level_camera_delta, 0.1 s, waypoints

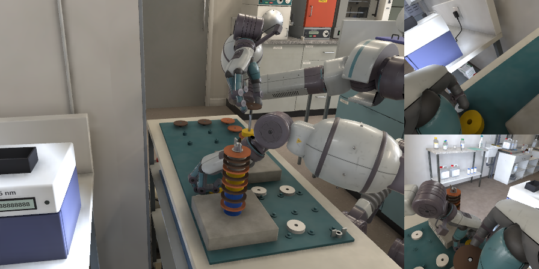R 147 284 913, 30 91 -30, -68 -2 -73, 32, tips 22 21 153, 22 92 155, 9 55 81. L 53 494 764, -3 99 13, 100 3 0, 29, tips 24 -24 133, 24 -92 135, 8 -54 93. Camera 506, 1 39 92, 100 -3 0

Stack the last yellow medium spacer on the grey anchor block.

R500504500500500500485t501507499i501493499m500500500 L500500500500500500497t500497500i500503500m500500499
